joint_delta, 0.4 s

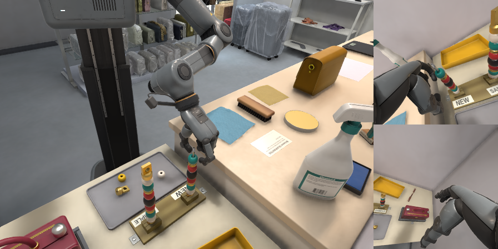R joints 77 64 -36 101 -109 98 -134, 549 -130 551, 0 0 -100, 100 0 0, 96, tips 17 -13 122, 29 106 123, 6 107 125, -18 107 121. L joints 17 49 -43 111 9 -81 90, 552 249 152, 4 -5 -100, -81 -58 -1, 20, tips 17 -21 107, 26 -71 109, 6 -44 75, -13 -40 66. Torso joints 793. Base. Camera 977 97 606, -76 22 -61, 24 97 4

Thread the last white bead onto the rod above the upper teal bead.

R500499500500499500500500 L444456426479390512562499t500500500i500501500m500500500r500500500 B500500500
